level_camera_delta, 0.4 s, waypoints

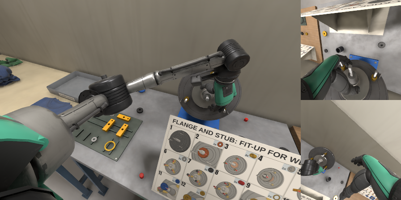R 335 -30 265, 0 100 0, 43 0 90, 96, tips 15 -12 123, 21 106 124, 4 106 125, -13 107 122, -28 104 102. L 225 332 403, -6 65 76, -44 -69 57, 71, tips 15 -4 124, 24 -90 125, 6 -89 125, -10 -41 64, -22 -39 58. Base. Head 26 39. Camera 564, -1 65 76, 100 1 0

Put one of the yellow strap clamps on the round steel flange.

R501501501500500500500 L496496492501500500499t500500500i500500500m500500500r500500501l501500501
